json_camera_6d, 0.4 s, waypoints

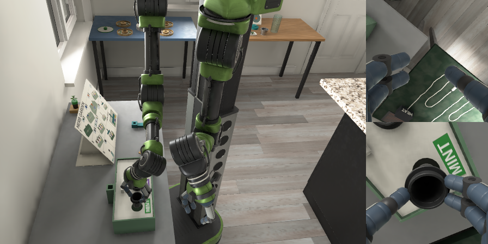R -187 297 1138, -6 76 64, 95 24 -20, 37, tips 0 -27 145, 12 27 146, -12 26 146. L 43 278 861, -6 76 65, 67 51 -54, 38, tips 0 29 145, 12 -27 146, -12 -27 146. Base. Camera 1916, 6 -77 -64
{"right": {"position": [-0.187, 0.297, 1.138], "rotation": [0.306, -0.597, 0.741, 0.950, 0.243, -0.197], "gripper": 0.037, "thumb": [0.000, -0.027, 0.145], "index": [0.012, 0.027, 0.146], "middle": [-0.012, 0.026, 0.146]}, "left": {"position": [0.043, 0.278, 0.861], "rotation": [0.743, -0.398, 0.538, 0.667, 0.512, -0.542], "gripper": 0.038, "thumb": [0.000, 0.029, 0.145], "index": [0.012, -0.027, 0.146], "middle": [-0.012, -0.027, 0.146]}, "base": [0.000, 0.000, 0.000]}

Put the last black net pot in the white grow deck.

{"right": {"position": [-0.191, 0.309, 1.146], "rotation": [0.310, -0.717, 0.625, 0.951, 0.224, -0.214], "gripper": 0.022, "thumb": [0.000, -0.019, 0.143], "index": [0.012, 0.019, 0.144], "middle": [-0.012, 0.018, 0.144]}, "left": {"position": [0.043, 0.278, 0.862], "rotation": [0.743, -0.398, 0.538, 0.667, 0.512, -0.542], "gripper": 0.038, "thumb": [0.000, 0.029, 0.145], "index": [0.012, -0.027, 0.146], "middle": [-0.012, -0.027, 0.146]}, "base": [0.000, 0.000, 0.000]}
